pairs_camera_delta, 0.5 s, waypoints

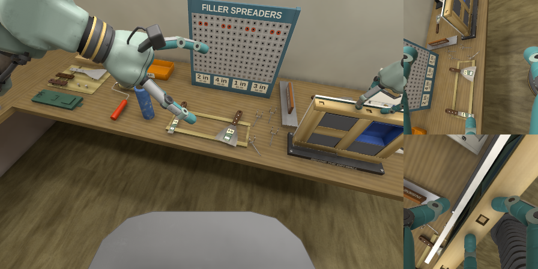R 544 -100 625, 3 51 86, -26 84 -48, 63, tips 0 -39 146, 35 19 145, -34 19 146. L -39 -98 397, 71 24 66, 20 83 -53, 142, tips 0 82 147, 71 -41 147, -71 -41 147. Base. Head 0 52. Camera 691, 0 -62 -78

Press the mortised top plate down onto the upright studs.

R: position x=+4 y=+2 z=-1 rotation rx=+0.1 ry=+0.0 rz=+0.1 grip=+1 thumb thumb_x=+0 thumb_y=-1 thumb_z=+0 index index_x=-1 index_y=+3 index_z=+3 middle middle_x=+0 middle_y=+2 middle_z=+2 | L: position x=+1 y=-1 z=+1 rotation rx=+0.0 ry=-0.1 rz=+0.0 | base forward=+0 left=+0 turn_left=+0.0
